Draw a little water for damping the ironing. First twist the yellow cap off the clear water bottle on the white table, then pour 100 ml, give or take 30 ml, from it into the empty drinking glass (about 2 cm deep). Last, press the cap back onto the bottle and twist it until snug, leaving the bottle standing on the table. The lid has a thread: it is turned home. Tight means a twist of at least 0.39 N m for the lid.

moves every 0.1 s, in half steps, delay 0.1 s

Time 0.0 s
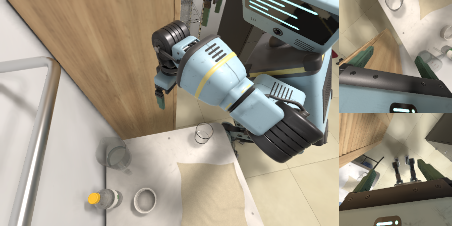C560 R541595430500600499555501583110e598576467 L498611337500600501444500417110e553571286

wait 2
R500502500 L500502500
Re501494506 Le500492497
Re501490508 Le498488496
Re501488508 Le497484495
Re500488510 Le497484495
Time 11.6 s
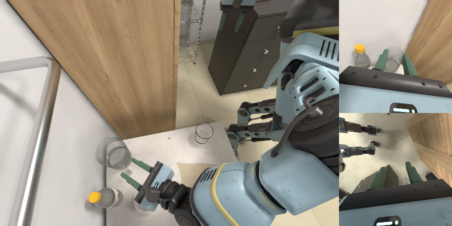C560 R556596409500600500401500511052e611525461 L465620277416526548550500587038e553544271

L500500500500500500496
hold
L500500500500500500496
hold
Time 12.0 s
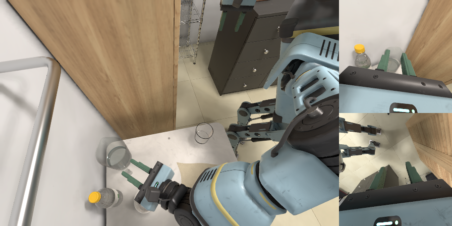C560 R556596409500600500401500511052e611525461 L465620277416526548550500587030e553544271

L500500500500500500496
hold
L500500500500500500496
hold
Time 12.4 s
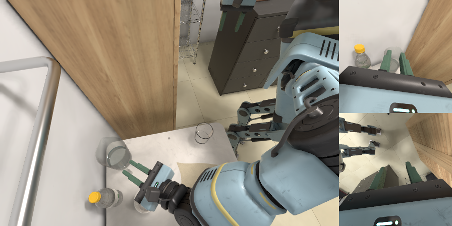C560 R556596409500600500401500511052e611525461 L465620277416526548550500587022e553544271

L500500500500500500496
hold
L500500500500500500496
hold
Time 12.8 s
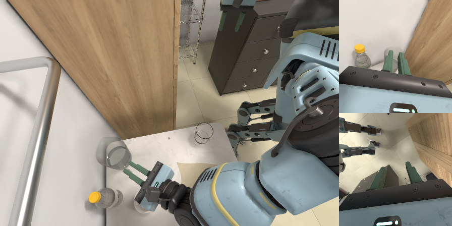C560 R556596409500600500401500511052e611525461 L465620277416526548550500587014e553544271

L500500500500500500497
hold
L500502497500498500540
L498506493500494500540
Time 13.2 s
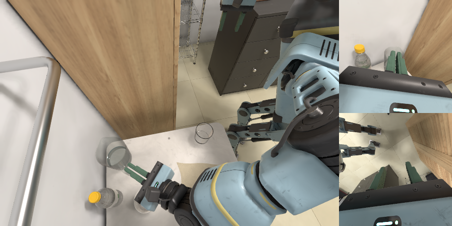C560 R556596409500600500401500511052e611525461 L465620277416526548550500587004e553544271

L494514485500486500540
L492524472500478500540
L489534463500470500540
L489538457500466500540
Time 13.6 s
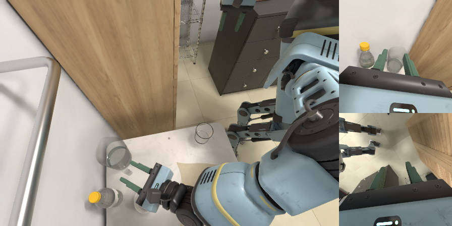C560 R556596409500600500401500511052e611525461 L464623273412526540541500591049e553546270

L489536457500466500531
L490538458500464500500
L490536458500466500500
L492534462500470500500
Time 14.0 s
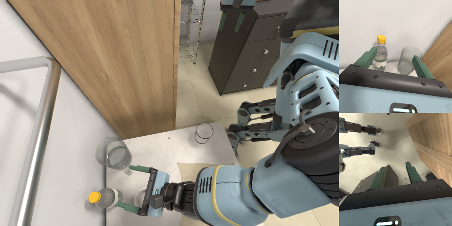C560 R556596409500600500401500511052e611525461 L461631264405526517517500599094e553551267

L494526469500474500500
L496518479500482500500
L499510489500490500500
L499504494
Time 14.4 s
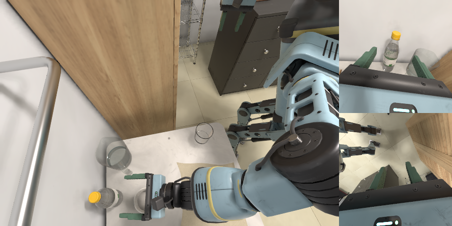C560 R556596409500600500401500511052e611525461 L460637258403526499499500600094e551556266

hold
hold
L487512500
L472524500
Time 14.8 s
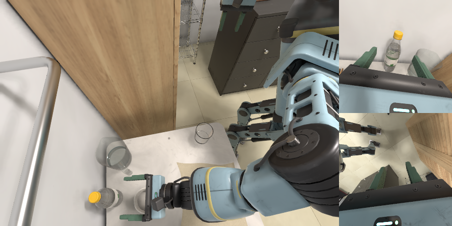C560 R556596409500600500401500511052e611525461 L460637257404526497497500600094e551556266

L456540500
L446548500
L442554499
L440554498
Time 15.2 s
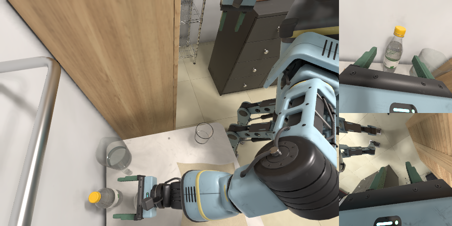C560 R556596409500600500401500511052e611525461 L451645257404526497497500600094e548567264

L442552499
L444550499500500500496
L452544499
L462536500500498500496
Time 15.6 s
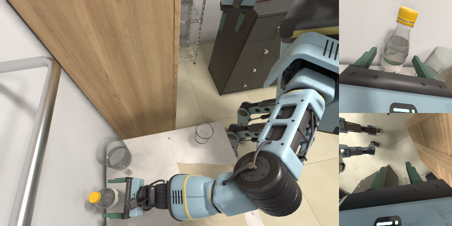C560 R556596409500600500401500511052e611525461 L439656257403526498498500600092e546587264

L474524500
L486514499500500500496
L493504499
L498502499500500500496
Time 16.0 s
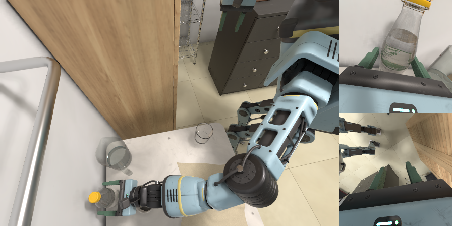C560 R556596409500600500401500511052e611525461 L432662257404526497497500600084e545598266

hold
L500500500500500500496
hold
L500500500500500500496
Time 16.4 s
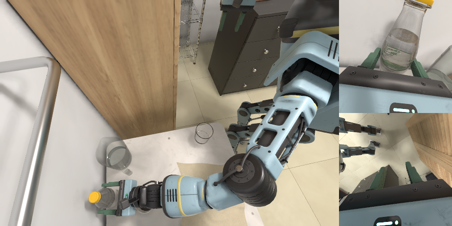C560 R556596409500600500401500511052e611525461 L432662257403526497497500600076e545599266

hold
L500500500500500500496
hold
L500500500500500500496
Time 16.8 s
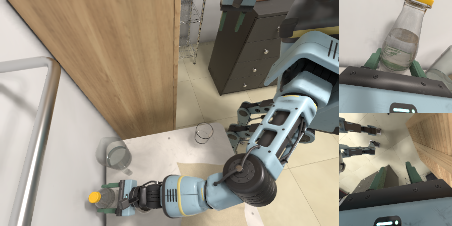C560 R556596409500600500401500511052e611525461 L432662257403526497497500600068e545599266

hold
L500500500500500500496
hold
L500500500500500500496
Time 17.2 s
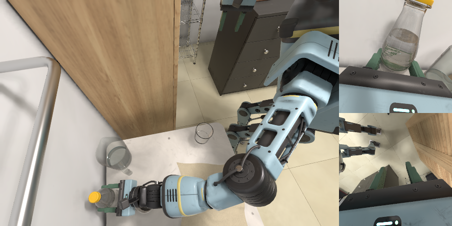C560 R556596409500600500401500511052e611525461 L432662257403526497497500600062e545599266

hold
L500500500500500500496
hold
hold
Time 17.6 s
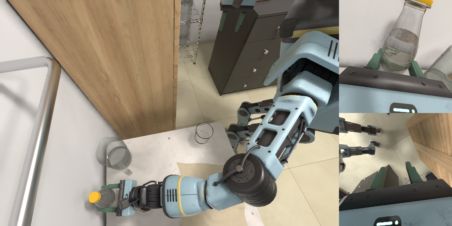C560 R556596409500600500401500511052e611525461 L432662257403526497497500600061e545599266

L500488500
L502474501
L506444502499504502500
L516420505499508502500
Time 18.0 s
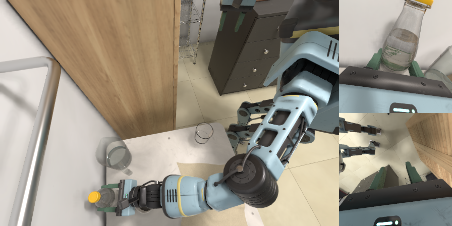C560 R556596409500600500401500511052e611525461 L432661257404526497497500600061e545597266

L532402511500514500500
L547398515500522500500
L560402518499528502500
L571412524500532500500
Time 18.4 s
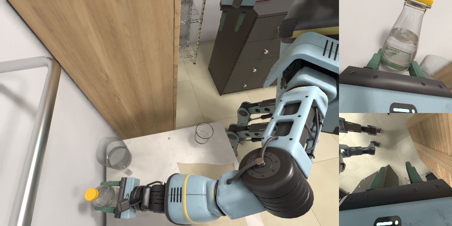C560 R556596409500600500401500511052e611525461 L439642259404526507507500600061e547574264

L576424536500536500500
L578434550500540500500
L576446565502540501500
L572456577502540501500
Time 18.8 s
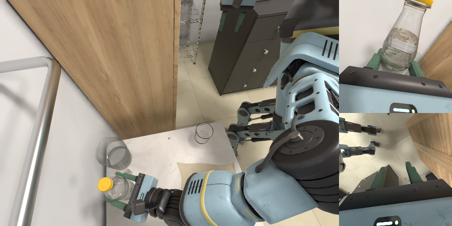C560 R556596409500600500401500511052e611525461 L455626266408526530531500595061e552553267

L570464585500540500500
L567468591499540502500
L565474597499540502500
L564478602500542500500
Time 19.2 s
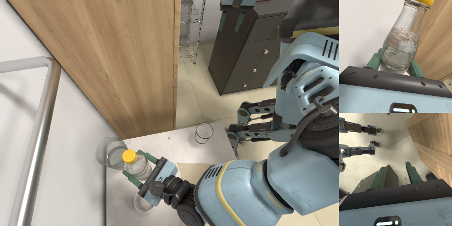C560 R556596409500600500401500511052e611525461 L470618283420526555557500582061e556542271

L565482604500542500500
L565484604500540500500
L562484605500538500500
L562488605500538500500
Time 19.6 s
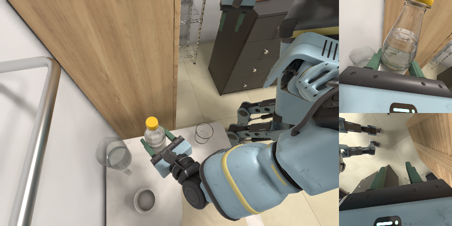C560 R556596409500600500401500511052e611525461 L481615302437526573576500565061e557535275

L563490606502540501500
L565492604502540501500
L566496603500540500500
L567498601500540500500
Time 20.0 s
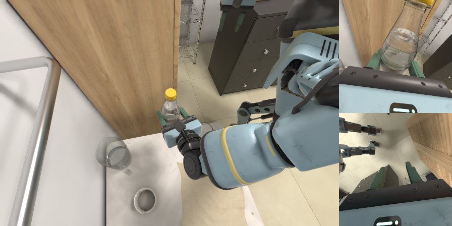C560 R556596409500600500401500511052e611525461 L496613327463526589592500539061e557532278

L568502600500540500500
L570506598500540500500
L571510594500538500500
L574514589500538500500
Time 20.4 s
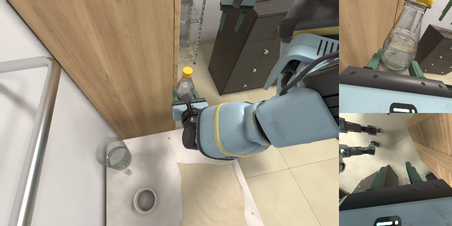C560 R556596409500600500401500511052e611525461 L511614348490526596599500511061e553532281

L575520585500540500500
L578526582502540501500
L580534576502540501500
L581540571500538500500e438550529
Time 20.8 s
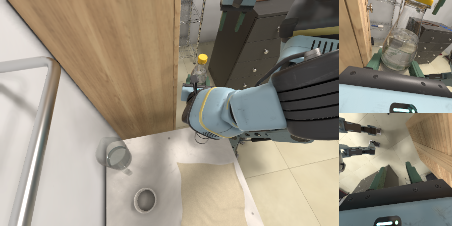C560 R556596409500600500401500511052e611525461 L525617364514526595599500486061e544538284

L580544570500536500500e433554541
L578544572500534500500
L572542577500528500500
L564536583500522500500
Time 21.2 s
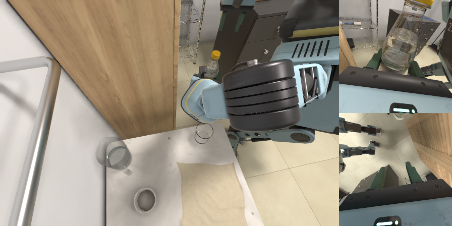C560 R556596409500600500401500511052e611525461 L544628382542526587590500457061e530549292

L555526591500516500500
L547518595500510500500
L535510593502502501500
L523502583503496500500
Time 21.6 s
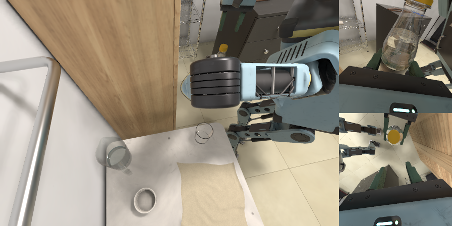C560 R556596409500600500401500511052e611525461 L556634400553526581584500445061e519560309

L512496559501494498500
L504496537500494500500
L499496517
hold
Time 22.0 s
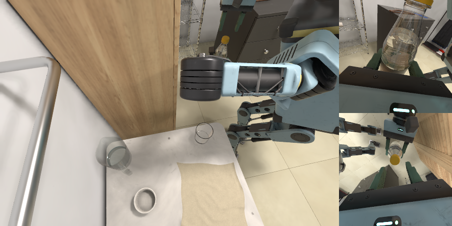C560 R556596409500600500401500511052e611525461 L560635414551526582585500447061e515566317

hold
hold
R500508500 L500498500
R500518500e488516511
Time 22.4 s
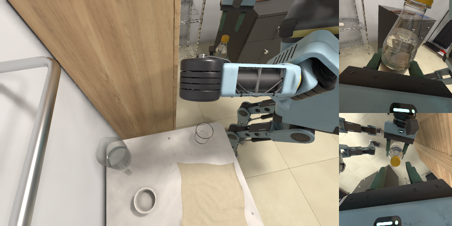C560 R556596409500600500401500511052e611525461 L560635414550526582585500448061e515567317

R501530498e482526516
R500536500e483522512
R500536500
R501532498
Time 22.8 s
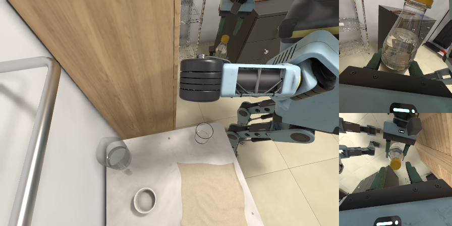C560 R556601409500600500401500511052e608529463 L560635415550526582585500448061e515567317

R501524498
R500514500
hold
hold
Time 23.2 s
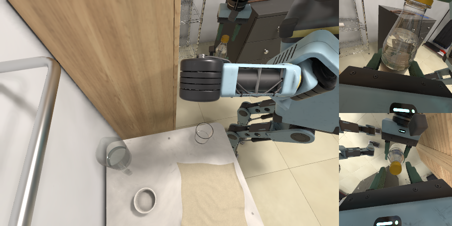C560 R556607409500600500401500511052e607530463 L560635414550526582585500448061e515567317

R500500500500500500492
hold
R500500500500500500492
R500500500500500500492
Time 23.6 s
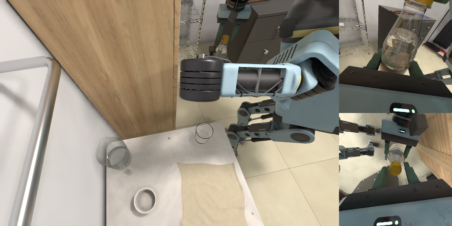C560 R556607409500600500401500511044e607530463 L560635414550526582585500448061e515567317

R501500498500500500492
R501500498500500500492
R500500500500500500492
hold
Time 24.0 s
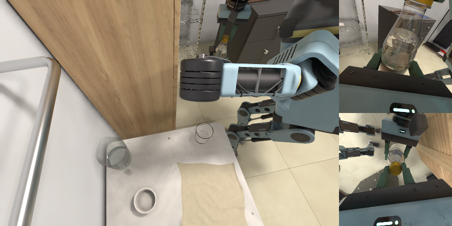C560 R556607409500600500401500511031e607530463 L560635414550526582585500448061e515567317

hold
R500500500500500500492
hold
hold
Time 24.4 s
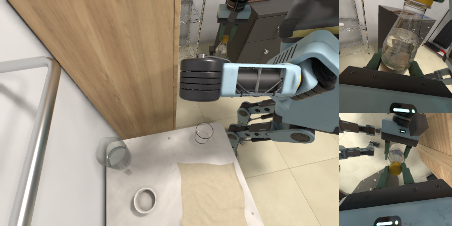C560 R556607409500600500401500511030e607530463 L560635414550526582585500448061e515567317

R500500500500484500500
R500500500500466500500
R503498500500446500500e483534527 L500498500501500498506
R503498500500428500500
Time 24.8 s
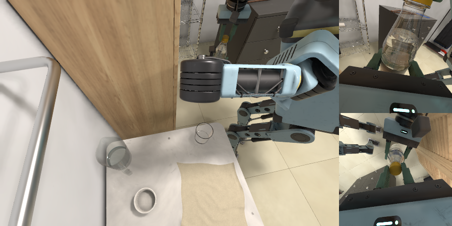C560 R556607409501600500400501501030e606531464 L560635415549526583586500449060e515567316

R502500501500410500500
R500500500498398499500 L503500500500506497506
R501500498498396499500
R500498500498398499500 L500498500
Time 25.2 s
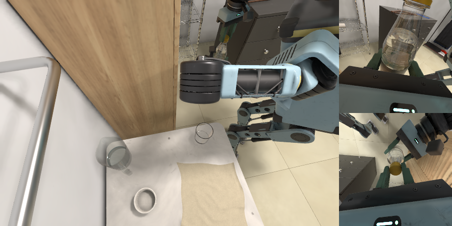C560 R556607409501600501418501443030e602539469 L560635414550526583586500448060e515567316

R501498498497396500500
R501500498497396500500
R501500498498398499500
R501500498498398499500
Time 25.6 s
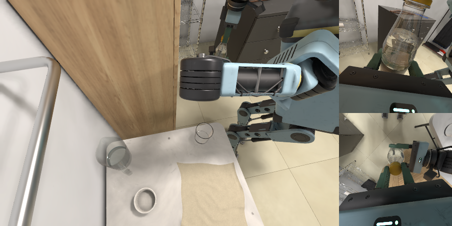C560 R556607409500600500480500402030e599547473 L560635414551526582585500448060e515566317

R500500497498398499500
R501500498498396499500e496514505
R501500498498396499500
R501500498500398497500
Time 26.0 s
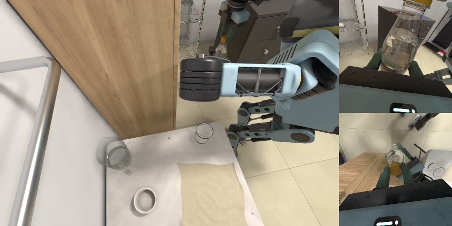C560 R556607409500600500553501415030e598552474 L560635414551525582585500448060e515567317

R501500498500398497500e492520501
R501502498500396497500
R501502498501396498500
R501502498501396498500
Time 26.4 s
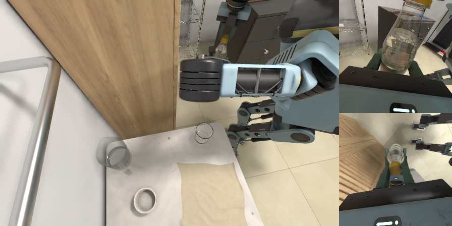C560 R556607409499600500597501475030e596556475 L560635414551525583585500448060e515567317

R501502498500398497500
R503502500501398498500 L500498500497500500500
R503502500501396498500e494514498
R503502500501396498500
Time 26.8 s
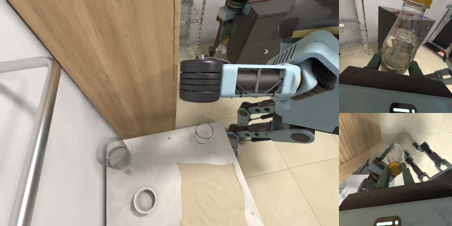C560 R556607409499600499587501549030e594562476 L560635414550525583585501448060e515567316

R503502500503398497500
R503502500504398498500
R500502500503396500500e496508499
R502502501501398498500
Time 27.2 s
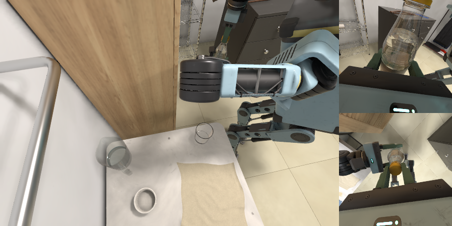C560 R556606409499600499529501596030e593565476 L560635414550525583585501448060e515567316

R502502501503412500500e497506497
R501502498503432500500
R501496498501460498500e500492500
R501490498e504482498
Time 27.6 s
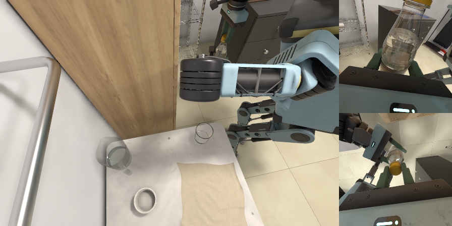C560 R556606409500600500466500594030e593567475 L560635414550526582585501448060e515567317

R502486501e507476501
R500486500e509474502
R500490500
hold
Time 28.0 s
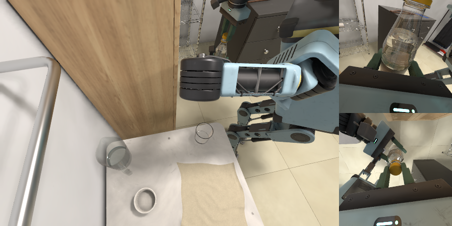C560 R556604409500600500460500592030e594562475 L560635414550526582585500448060e515566317

hold
hold
R501484498
R501472498
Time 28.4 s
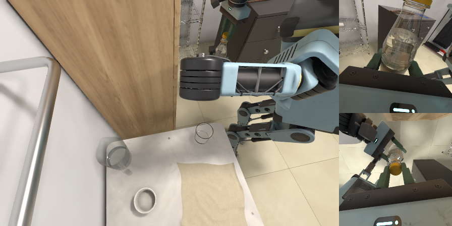C560 R556604409500600500460500592030e594561475 L560635414551526582585500448060e515566317

R501470498 L499500492
R500476500 L498504480
R500486500 L495506462500502500500
L490508446502502501500
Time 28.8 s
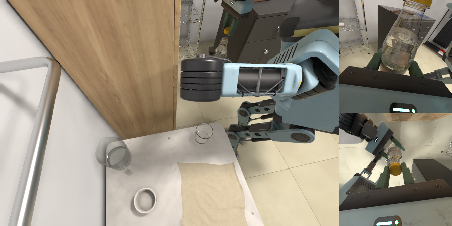C560 R556598409500600500460500592030e595559474 L559635413550526582585500448060e515566315

L480508430503500503500
L470504416502496504500
L458496409502492504500
L448488411503488505500
